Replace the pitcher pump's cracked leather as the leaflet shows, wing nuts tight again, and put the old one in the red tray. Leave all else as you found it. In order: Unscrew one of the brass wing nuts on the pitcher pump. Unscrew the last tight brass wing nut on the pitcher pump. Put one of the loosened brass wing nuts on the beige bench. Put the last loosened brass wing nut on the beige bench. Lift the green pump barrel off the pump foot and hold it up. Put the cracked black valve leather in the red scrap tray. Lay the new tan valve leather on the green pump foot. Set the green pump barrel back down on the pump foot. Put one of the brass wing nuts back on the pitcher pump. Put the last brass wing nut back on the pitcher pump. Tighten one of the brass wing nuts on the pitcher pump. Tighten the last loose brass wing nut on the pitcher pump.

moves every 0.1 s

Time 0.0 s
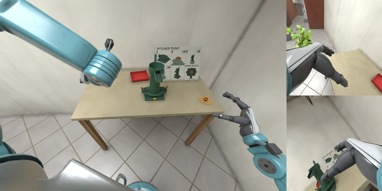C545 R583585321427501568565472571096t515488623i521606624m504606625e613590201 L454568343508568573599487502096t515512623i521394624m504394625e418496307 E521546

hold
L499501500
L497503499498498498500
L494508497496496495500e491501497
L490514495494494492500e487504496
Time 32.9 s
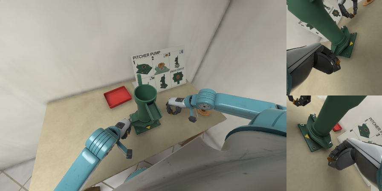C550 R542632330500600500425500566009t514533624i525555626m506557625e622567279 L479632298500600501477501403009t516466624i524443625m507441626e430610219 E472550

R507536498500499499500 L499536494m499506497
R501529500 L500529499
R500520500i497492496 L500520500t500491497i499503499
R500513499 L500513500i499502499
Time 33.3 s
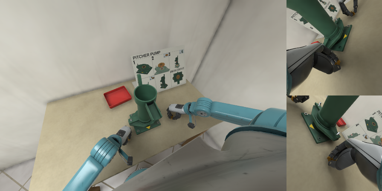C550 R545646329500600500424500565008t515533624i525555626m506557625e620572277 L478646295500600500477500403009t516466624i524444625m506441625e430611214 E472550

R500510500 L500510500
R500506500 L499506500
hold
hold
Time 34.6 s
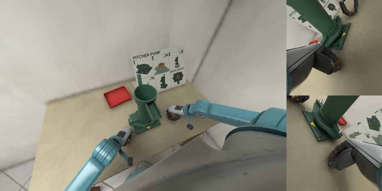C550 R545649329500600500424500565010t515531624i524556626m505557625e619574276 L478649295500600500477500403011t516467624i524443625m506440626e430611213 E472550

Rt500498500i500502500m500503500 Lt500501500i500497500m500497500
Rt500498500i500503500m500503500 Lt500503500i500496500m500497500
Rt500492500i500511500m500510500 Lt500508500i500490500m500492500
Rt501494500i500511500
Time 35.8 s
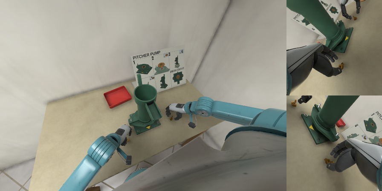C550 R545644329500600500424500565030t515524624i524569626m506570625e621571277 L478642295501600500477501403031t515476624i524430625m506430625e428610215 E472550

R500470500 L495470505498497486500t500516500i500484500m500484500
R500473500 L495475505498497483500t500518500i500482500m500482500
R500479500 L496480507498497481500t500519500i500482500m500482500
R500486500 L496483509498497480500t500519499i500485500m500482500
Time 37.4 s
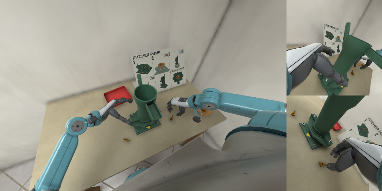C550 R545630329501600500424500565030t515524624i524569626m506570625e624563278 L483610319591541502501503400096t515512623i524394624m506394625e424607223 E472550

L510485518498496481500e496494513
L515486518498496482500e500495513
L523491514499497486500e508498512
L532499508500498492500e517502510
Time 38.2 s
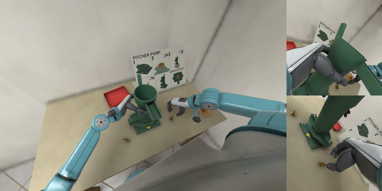C550 R545631329501600500424500565030t515524624i524569626m506570625e624563278 L503606327598518507507500400096t515507624i524397625m506396625e432606232 E472550

L512502501t500485501i500514501m500512500
Lt500487500i500512500m500512500
Lt500499500i500511500m500512500
Li500511500m500512500
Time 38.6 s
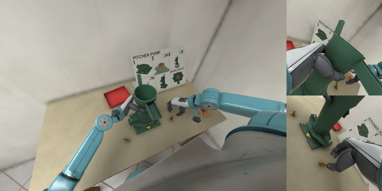C550 R545630329501600500424500565030t515524624i524569626m506570625e624563278 L506606327598518507507500400070t515497624i524412625m506412625e434606233 E472550

Li500498500m500512500
Lt500488500i499501500m500502500
Lt501469498i499508500m500507499
Lt503455492i498520498m500515496
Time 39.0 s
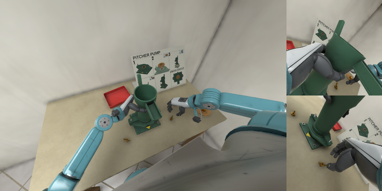C550 R545630329501600500424500565030t515524624i524569626m506570625e624563278 L506606327598518507507500400066t515494624i524412625m506413626e434606233 E472550

Lt503454490i499522498m499521495
Lt503455489i499523497m499523494
Li499522498
L499500501499500499500
L500499501498500498500
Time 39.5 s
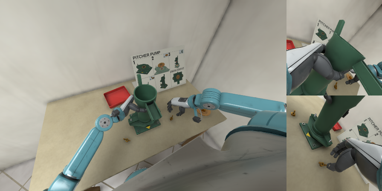C550 R545631329501600500424500565030t515524624i524569626m506570625e624563278 L506606327598517507507499400064t515492624i524414625m506414625e434607232 E472550

L500497501498500497500
L500496500497500497500
L501495500497501496500
L501494500497501496500
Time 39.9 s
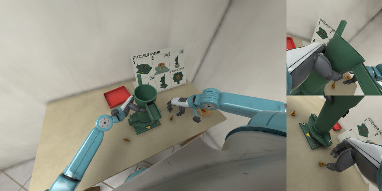C550 R545631329501600500424500565030t515524624i524569626m506570625e624563278 L506606326599512506507495400063t511492624i524414625m506413625e435607232 E472550

L501494500497500496500
L501493500497500497500t510456490
L501492500498501497500
L502491500498501496500t514456490i498522498
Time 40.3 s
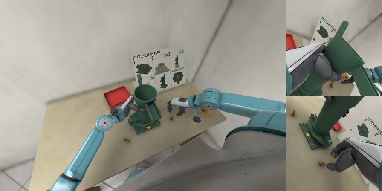C550 R545630329501600500424500565030t515524624i524569626m506570625e624563278 L506605326600508506506490401063t507491623i523414625m505413625e436607231 E472550

L502491500497500496500t510456490m500523495
L502490500497500496500
L501487499498501497500
L501482500
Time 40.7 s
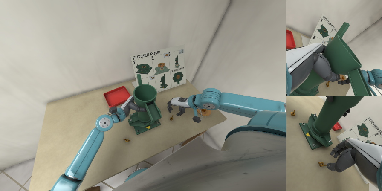C550 R545631329501600500424501565030t515524624i524569626m506570625e624563278 L507603326600502506506485401061t501489622i521414624m505413625e436607231 E472550

L501476500
L501469499
L501470499
L501471499501501501500
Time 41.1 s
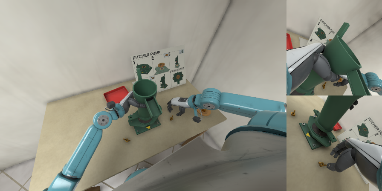C550 R545631329501600500424501565030t515524624i524569626m506570625e624563278 L507594326600502506506485401059t501488622i521415624m506414625e435606233 E472550

L500478499
hold
hold
hold
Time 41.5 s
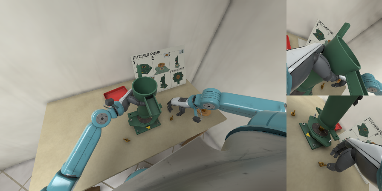C550 R545631329501600500424501565030t515524624i524569626m506570625e624563278 L507591326600501505505485401059t500488622i522414624m506414625e435606234 E472550

hold
hold
hold
L501493498
hold
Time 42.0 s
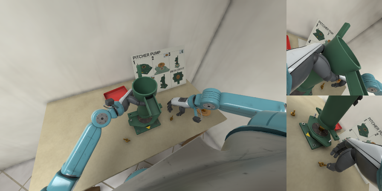C550 R545631329501600500424501565030t515524624i524569626m506570625e624563278 L507591326600501505505485401059t500488622i522414624m506414625e435606233 E472550

hold
hold
R492496503504498500500t500499500i500502500m500501500 L489493496e485497499
R484492507507495500500t500493500i500508500m500507500 L476493493e471495495
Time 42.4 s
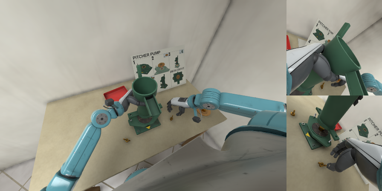C550 R545631329501600500424500565030t515524624i524569626m506570625e623563278 L507591326600501505505485401059t500488622i522414624m506414625e433606233 E472550

R474487510510492499500m500508500 L462493490500499502500e464495489
R468485510512489499500t500494500 L454494488500498503500e466496483
R464485509512486499500t500497500 L450493487e471497479
R463488506510484499500 L450493486500499502500
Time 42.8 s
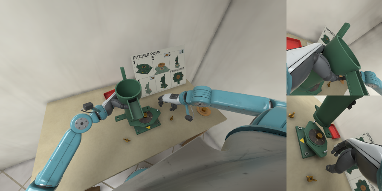C550 R534625334501599516416492554045t515517624i524577626m506577625e619567287 L491590322600502507508484402059t501488622i522414624m506414625e421604226 E472550

R463490502507483499500 L449493486500499502500
R464492498505482498500 L449494486500499502500
R467494494504482498500 L449494486500499502500
R470496491503482498500 L450495486499499503500
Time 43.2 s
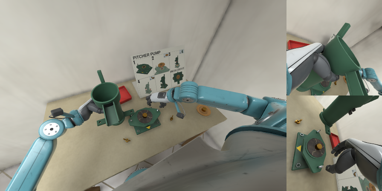C550 R516621334498597526404491526046t515517625i524577626m506578625e610575296 L467590315599503510510483402059t501488622i522414624m506414625e411602216 E472550

R474499487503482498500 L453501487
R477501484503482498500 L459510489500499502500
R482502485502485498500 L472522492500499502500
R486502487501488498500 L486531495
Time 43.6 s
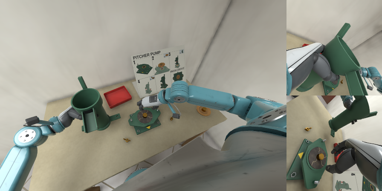C550 R506622329494596529400494501046t515517625i524577626m506578625e603580301 L449596311599504512512482402058t501487622i522414624m506414625e407601209 E472550

R491502490501492499500 L496534497
R494501493501495500500 L500530499
R497499497501497500500 L501522499
L501514499
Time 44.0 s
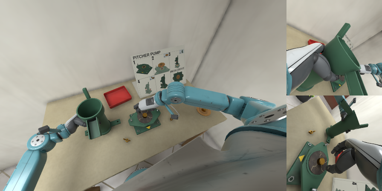C550 R503622326493595529400495492046t515517625i524577626m506578625e600582302 L448610311599503512512482402058t501487622i522414624m506414625e412604209 E472550

R501500499 L500509500
L500507500
L500505499
L501503499
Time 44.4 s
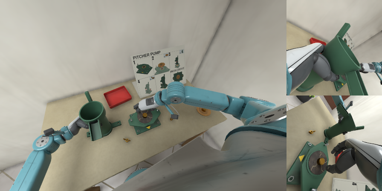C550 R503622326493595529400495492046t515517625i524577626m506578625e600581302 L448616311599503512512482402058t501487622i522414624m506414625e414605210 E472550

L501503498
hold
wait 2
Lt512460491
hold
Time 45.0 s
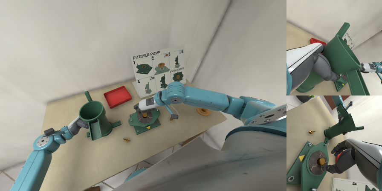C550 R503623326493595529400495492046t515517625i524577626m506578625e600581302 L447616311599504512512483402058t504488622i522414624m506414625e414605211 E472550

R501498498
hold
hold
hold
R501510499
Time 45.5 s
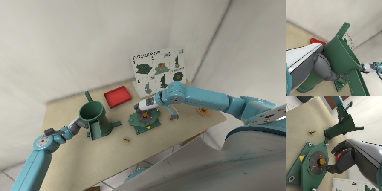C550 R503622326493595529400495492046t515517625i524577626m506578625e600581302 L447616311599504512512483402058t504488622i522414624m506414625e414605211 E472550

R501520499499500500500
R500524499
R500522499t500504500i499496500m500497500
R501517499t500510500i499490500m500492500
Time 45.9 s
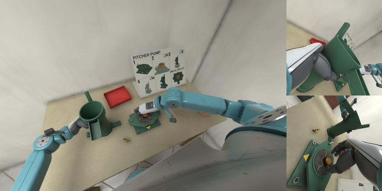C550 R503631326493596528400495492045t515517625i524576626m506577625e600584299 L447616311599504512512483402058t504488622i522414624m506414625e414605211 E472550

R501512499t500513500i500487500m500488500 Lt511461492
R500507499t500512500i500487500m500488500
Rt500510500i500493500m500489500
Rt500500499i500498500m500499500
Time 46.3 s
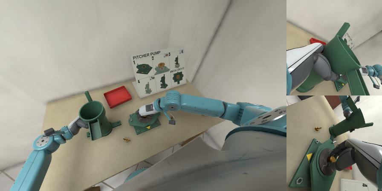C550 R503635326493596528400495492023t515528625i524564626m506566626e599585298 L447616311599504512512483402058t503488622i522414624m506414625e414605211 E472550

Rt501505498i499497499m500499499
Rt501511496i499495497m500497497
Rt501514496i499493497m500495497
hold
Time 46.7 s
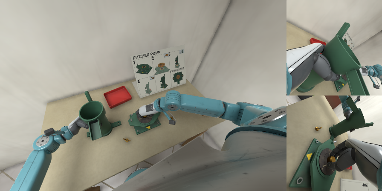C550 R503635326493596528400495492021t515529624i524563625m507566625e599585298 L447616311599504512512483402058t503488622i522414624m506414625e414605211 E472550

Rt501513497m499494498
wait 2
Lt510461492i500522499m500521495
hold
R500498500
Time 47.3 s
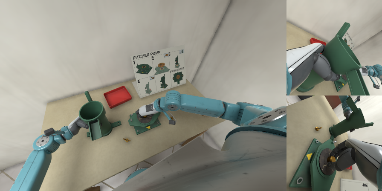C550 R503635326493596528400495492021t515529624i524563625m506566625e599585298 L447616311599504512512483402058t503487622i523414624m507414625e414605211 E472550

hold
R500499500
hold
R500493500
